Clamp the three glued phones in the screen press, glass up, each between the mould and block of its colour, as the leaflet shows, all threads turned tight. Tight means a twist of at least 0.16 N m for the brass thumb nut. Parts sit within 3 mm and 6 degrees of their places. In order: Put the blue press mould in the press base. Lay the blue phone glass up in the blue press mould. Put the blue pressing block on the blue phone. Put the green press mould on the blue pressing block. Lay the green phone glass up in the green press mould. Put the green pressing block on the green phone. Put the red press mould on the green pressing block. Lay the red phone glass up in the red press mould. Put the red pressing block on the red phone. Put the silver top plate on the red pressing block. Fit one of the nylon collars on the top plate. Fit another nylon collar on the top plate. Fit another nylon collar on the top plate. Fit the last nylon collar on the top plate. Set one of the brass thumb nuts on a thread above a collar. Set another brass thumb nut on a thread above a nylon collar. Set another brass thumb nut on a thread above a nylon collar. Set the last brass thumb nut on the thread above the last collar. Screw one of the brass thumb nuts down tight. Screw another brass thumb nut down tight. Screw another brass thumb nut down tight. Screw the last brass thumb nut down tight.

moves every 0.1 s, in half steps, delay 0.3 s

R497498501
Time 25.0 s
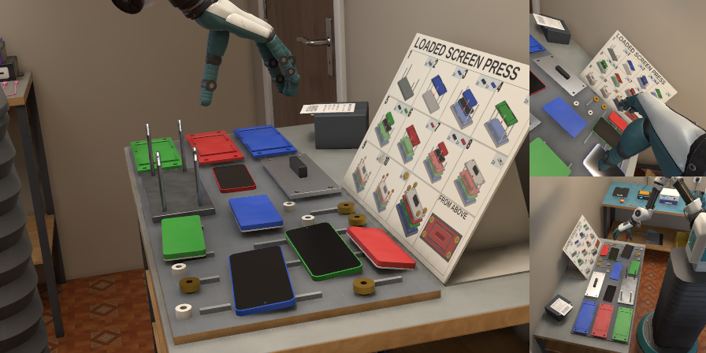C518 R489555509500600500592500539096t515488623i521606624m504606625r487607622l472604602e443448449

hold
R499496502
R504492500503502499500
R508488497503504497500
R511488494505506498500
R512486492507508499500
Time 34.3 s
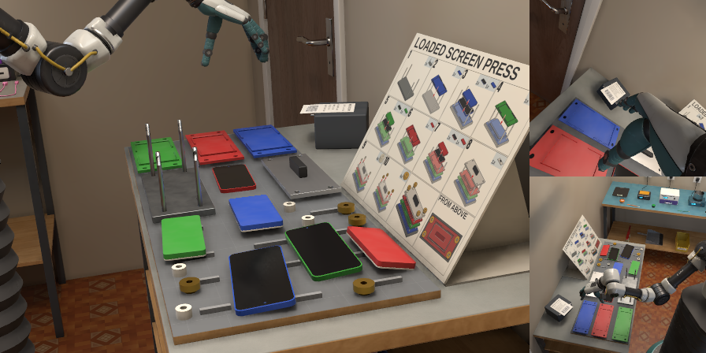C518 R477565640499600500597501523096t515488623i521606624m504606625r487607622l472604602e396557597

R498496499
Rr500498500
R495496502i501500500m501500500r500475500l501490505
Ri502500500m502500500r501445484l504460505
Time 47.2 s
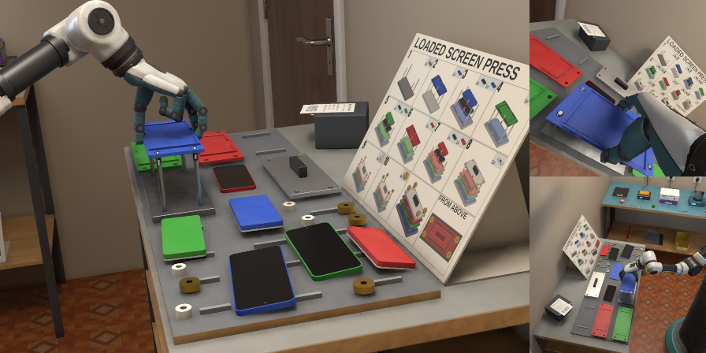C518 R451584567499600500597501524084t515498625i523597626m506597626r490543555l478542551e365560518

R497508501
R497520501
R496526499
R498524499
hold
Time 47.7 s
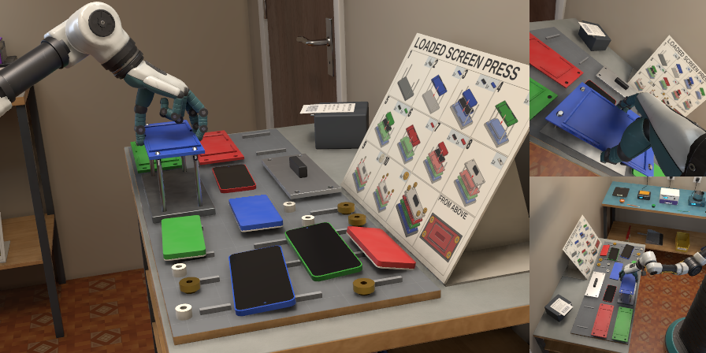C518 R451586568499600500597501524084t515498625i523597626m506597626r490543555l478542551e365560518

R497502501
R496496500
hold
hold
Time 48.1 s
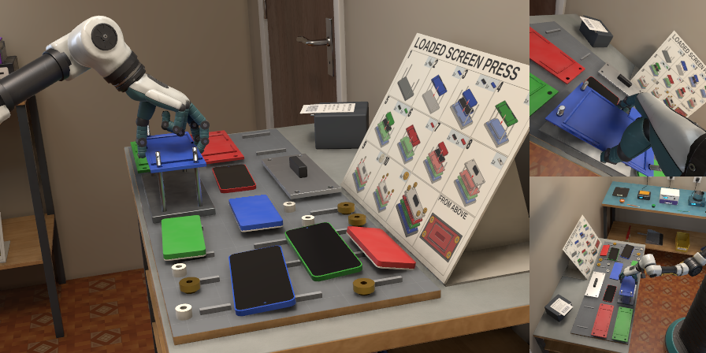C518 R451590568499600500597501524084t515498625i523597626m506597626r490543555l478542551e364561517

hold
R497500501
R497510501
R496526500
R496542500
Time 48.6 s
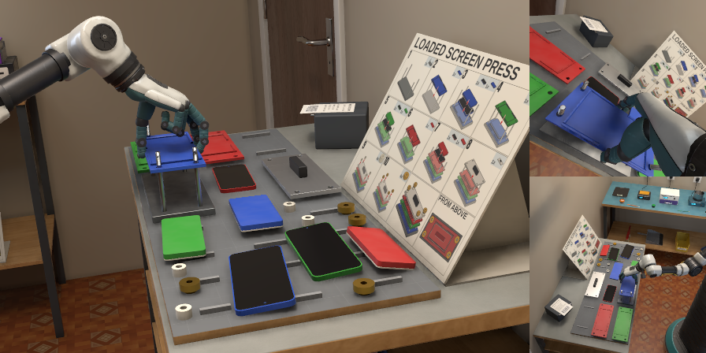C518 R451590568499600500597501524084t515498625i523597626m506597626r490543555l478542551e364562517

R496552500
R498552499
R498540499
R496524499
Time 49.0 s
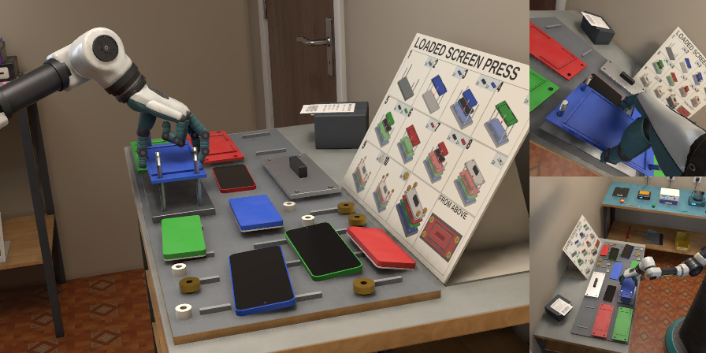C518 R451596568499600500597501524084t515498625i523597626m506597626r490543555l478542551e363563516

R496510500
hold
hold
hold
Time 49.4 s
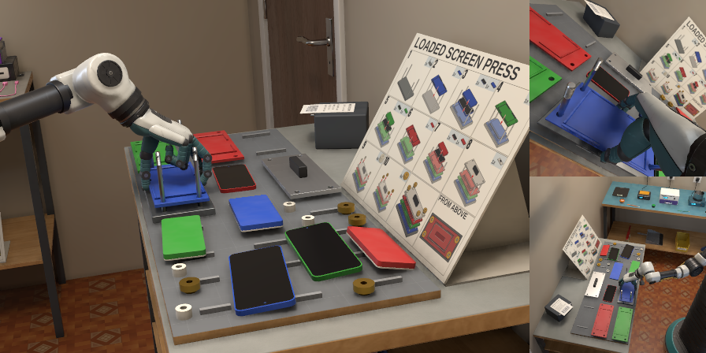C518 R451606568499600500597501524084t515498625i523597626m506597626r490543555l478542551e363564515

hold
Rt500518501i500490501m500491500
Rt500501500i500500501m500500501
Rt500498500i500502500m500502500
Rt500496500i500503499m500504500
Rt500494499i500504499m500508500r500499502l500499501
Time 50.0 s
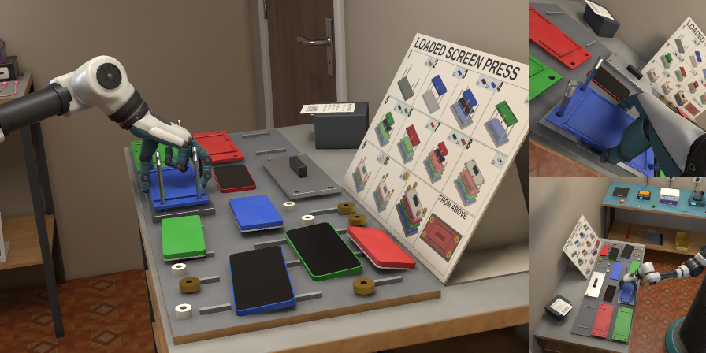C518 R451606568499600500597501524085t515497625i523597626m506597626r490543555l478542551e362564515

R498496499t500495499i500507498r500498506l500500503
Ri501509497r500499504l501499503
Ri501505498m501501499l501498506
Ri500501500r500499505
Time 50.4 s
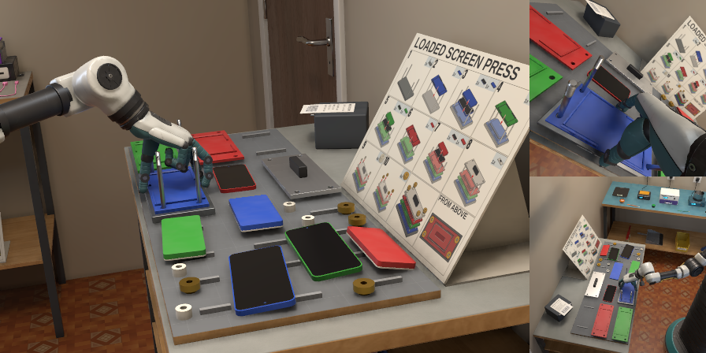C518 R451606568499600500597501524096t515491624i523600626m506603626r490542557l478541552e363564515

Rl500500503
R498492499r500499504l500500502
R498484499r500500502
R497468501
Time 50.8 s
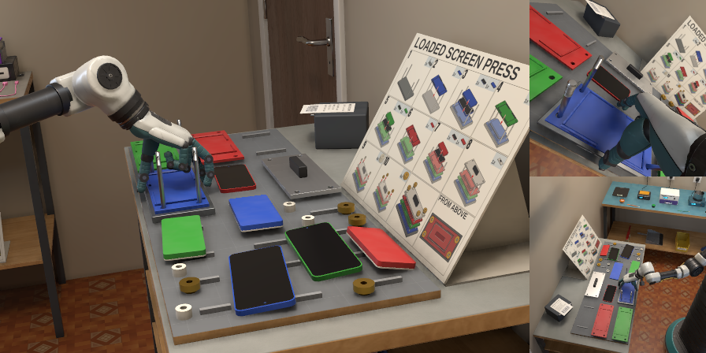C518 R451606568499600500597501524096t515489623i523605625m506605625r490540563l478539558e363564515

R497454501l501500501
R496434500
R496414500
R497404501
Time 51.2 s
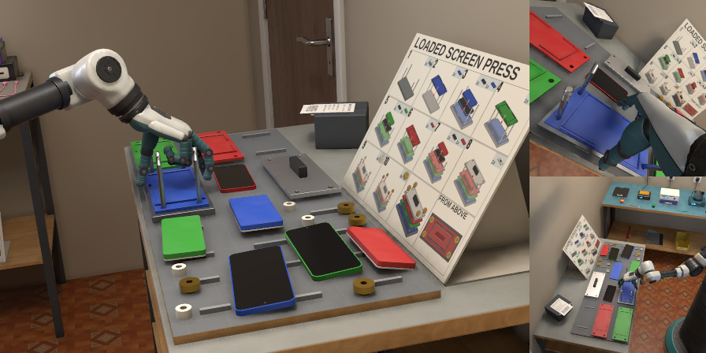C518 R451602568499600500597501524096t515489623i523605624m507605625r490540566l478539559e363563515

R497404501
R498424499
R498446499
R498470499
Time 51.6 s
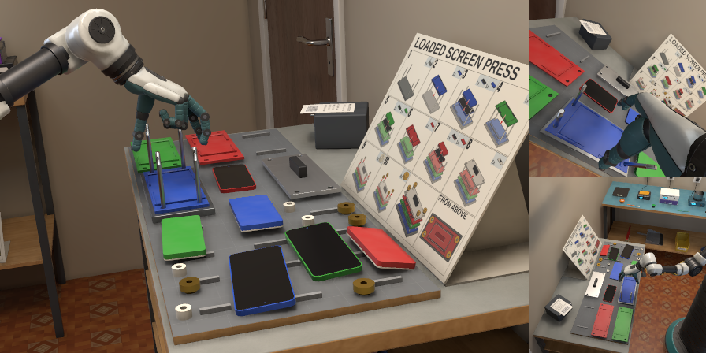C518 R451585568499600500597501524096t515489623i523606624m507606625r490540566l479539560e365561517

hold
hold
hold
hold
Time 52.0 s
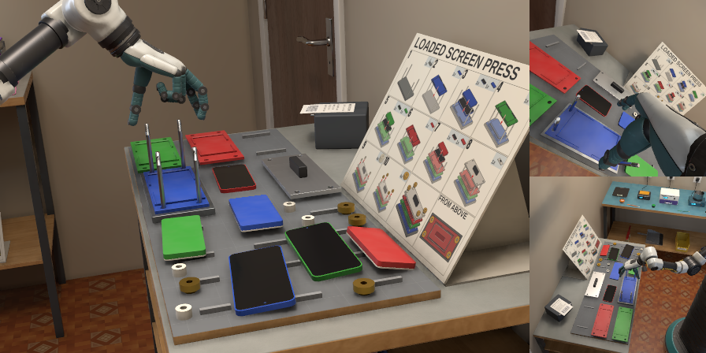C518 R451576568499600500597501524096t515489623i523606624m507606625r490540566l479539560e367558520

hold
R501496487498500499500t500504501i500493501m500494500
R507496473
R518496449500502500500t500507500i500494500m500494500
R530496426501504498500t500505500i500497500m500495500
R535496408501504498500t500504501i500498501
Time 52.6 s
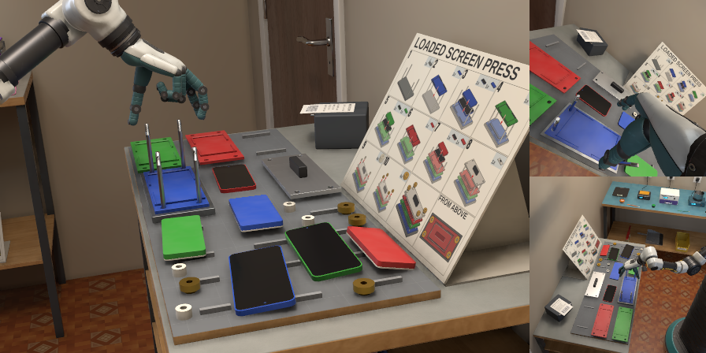C518 R451576567499600499597501524096t515490624i523603625m507604625r490540566l479539560e367558519

R538496401501504498500t501514502i500492501m500491500r500500498l500500498
R538496399501504498500t500501500i501499500m500499500r501500500l500499500
R538496401499506497500r500500501
R538496401499506497500r500500501l500500501
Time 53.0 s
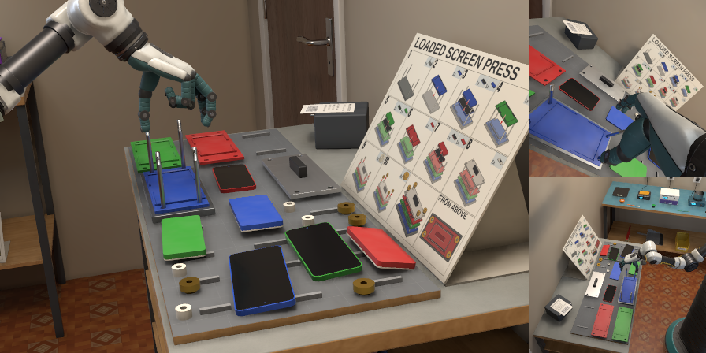C518 R457576552500600499598500522085t515497625i523597626m507596625r490540566l479539560e372561508

R540494400501504498500
R540496400501504498500
R538496399500504496500
R538496401501504496500
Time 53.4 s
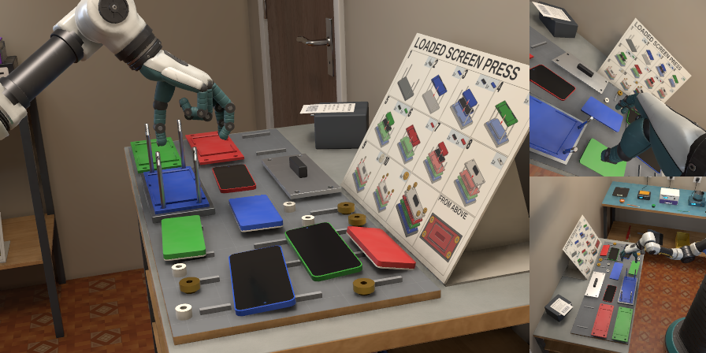C518 R466576531501600499598499518081t515499625i524595626m507595625r490540566l479539560e380562489

R538494399501504498500
R538496401501506498500
R538496401499506497500
R540504402499504497500
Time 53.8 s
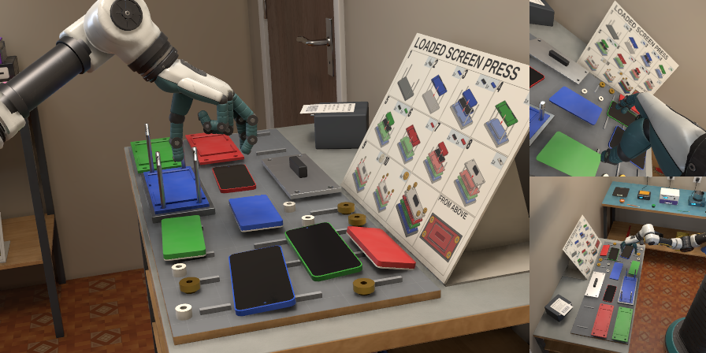C518 R476576509503600500599497516082t515498625i524595626m507595625r490540566l478539560e385557467

R537516407501504498500
R526548429501504498500
R517576453
R506590479
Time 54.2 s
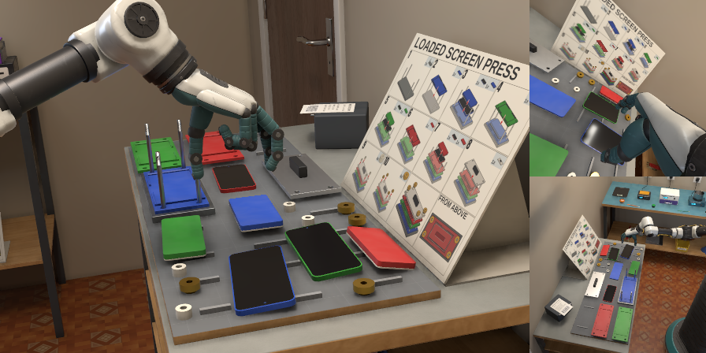C518 R485576488504600500599496512082t515498625i524595626m507595625r490540566l478539560e388548449

R500586496
R497564503
R497538503
R497516501
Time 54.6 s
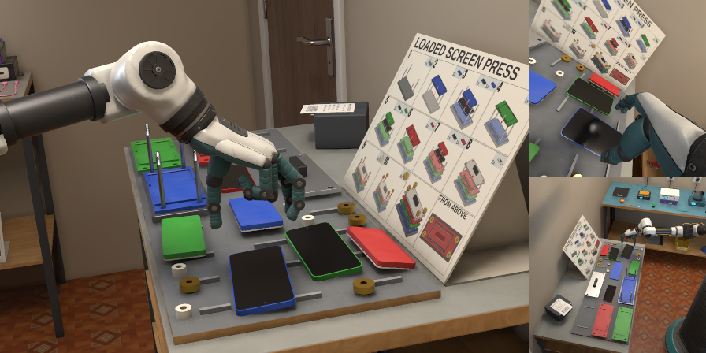C518 R490591477504600500599496510082t515498625i524596626m507595625r490540566l478539560e387548447

hold
hold
hold
hold
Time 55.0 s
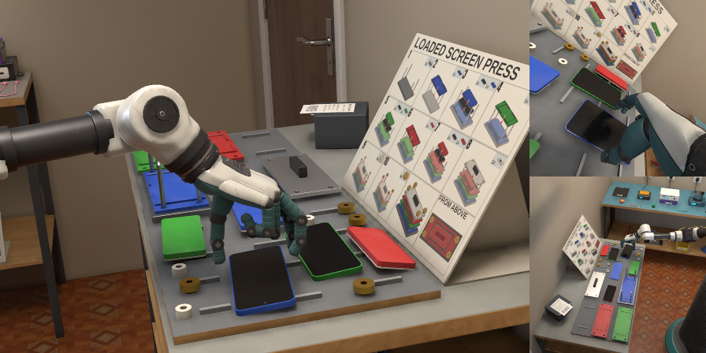C518 R489601477505600500599495510082t515498625i524596626m507595625r490540566l478539560e385552451

hold
R497506501501500498500m500499500
R497516501501500496500m500500501
R498526499
R500528500499500497500
R500526500
